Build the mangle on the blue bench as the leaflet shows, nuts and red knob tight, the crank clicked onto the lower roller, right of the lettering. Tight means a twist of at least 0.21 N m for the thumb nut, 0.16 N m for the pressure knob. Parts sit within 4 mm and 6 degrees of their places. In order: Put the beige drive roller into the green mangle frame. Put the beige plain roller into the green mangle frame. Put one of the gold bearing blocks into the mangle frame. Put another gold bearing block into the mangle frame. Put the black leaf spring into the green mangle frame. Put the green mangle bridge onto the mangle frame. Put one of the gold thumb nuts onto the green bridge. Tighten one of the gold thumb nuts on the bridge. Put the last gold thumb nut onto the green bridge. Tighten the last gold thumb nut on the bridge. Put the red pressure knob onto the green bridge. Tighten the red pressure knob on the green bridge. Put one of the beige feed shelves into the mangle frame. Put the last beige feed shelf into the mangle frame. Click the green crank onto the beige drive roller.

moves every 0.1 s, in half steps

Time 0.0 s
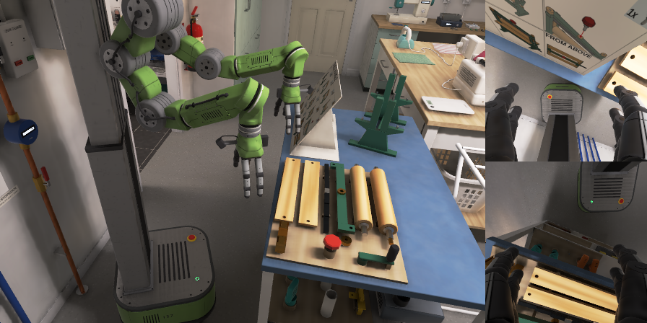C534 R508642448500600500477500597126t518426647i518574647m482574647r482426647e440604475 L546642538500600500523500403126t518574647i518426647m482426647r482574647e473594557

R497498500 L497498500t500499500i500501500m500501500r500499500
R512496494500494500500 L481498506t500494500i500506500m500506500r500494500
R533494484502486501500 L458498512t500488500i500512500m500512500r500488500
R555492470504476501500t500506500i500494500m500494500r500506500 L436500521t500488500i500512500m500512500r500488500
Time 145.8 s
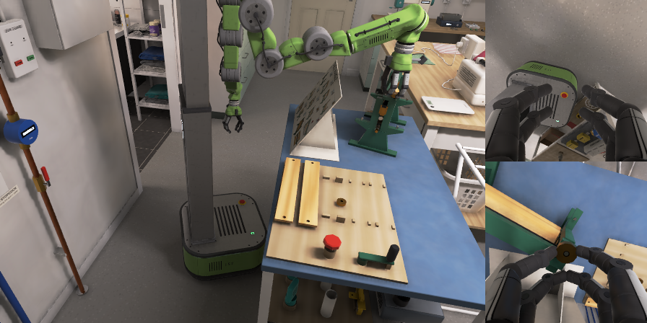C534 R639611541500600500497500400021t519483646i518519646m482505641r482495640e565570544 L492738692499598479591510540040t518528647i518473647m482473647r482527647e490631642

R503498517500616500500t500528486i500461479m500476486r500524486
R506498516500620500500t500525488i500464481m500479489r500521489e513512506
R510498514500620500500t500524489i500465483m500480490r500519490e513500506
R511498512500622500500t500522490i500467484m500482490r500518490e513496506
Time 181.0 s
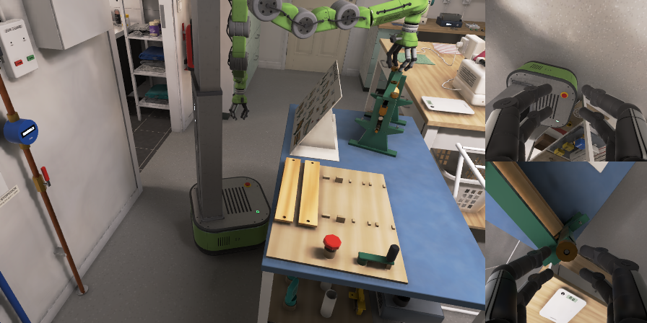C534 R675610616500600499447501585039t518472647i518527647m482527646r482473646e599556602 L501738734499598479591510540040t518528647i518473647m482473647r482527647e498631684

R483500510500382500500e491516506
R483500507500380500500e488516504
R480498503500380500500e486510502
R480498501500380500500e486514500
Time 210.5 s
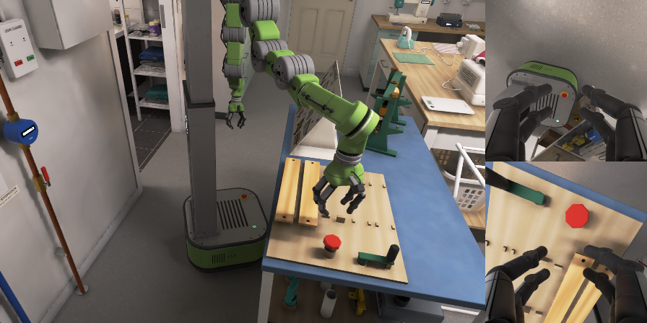C534 R566642419500600500402500482049t519467647i518533646m482533647r482467647e539577492 L496737704499598480591510540040t518528647i518473647m482473647r482527647e493631655

B481457500
R500492510 B485465500
B490476500
B496489500
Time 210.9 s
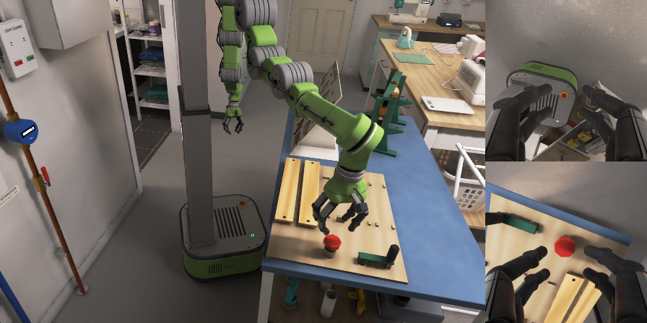C534 R563642403500600500402500482049t519467647i518533646m482533647r482467647e536577476 L492737687499598480591509540040t518528647i518473647m482473647r482527647e490631639

hold
hold
hold
hold
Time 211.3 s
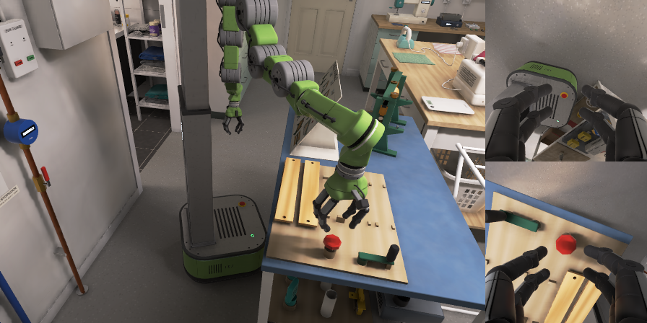C534 R564641404500600500402500482049t519467647i518533646m482533647r482467647e536577476 L493738688499598479591510540040t518528647i518473647m482473647r482527647e490631639

hold
hold
hold
hold
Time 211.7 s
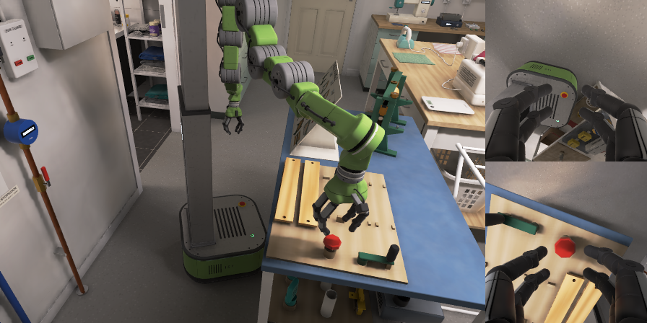C534 R563642403500600500402500482049t519467647i518533646m482533647r482467647e536577475 L493737687499598480591510540040t518528647i518473647m482473647r482527647e490631638

hold
hold
R500514503
R502534501
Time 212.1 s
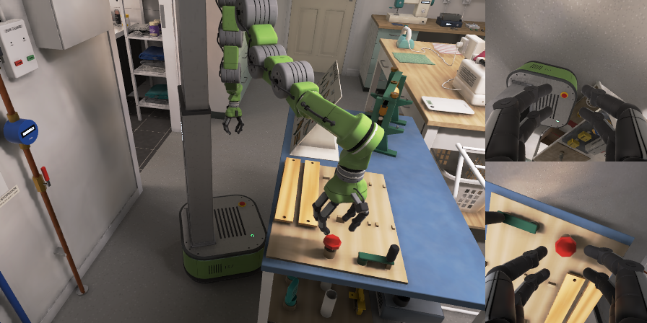C534 R564644404500600500402500482049t519467647i518533646m482533647r482467647e536577475 L493738687499598479591510540040t518528647i518473647m482473647r482527647e490631638

R502550501
R503552502
R500548503
R499538504
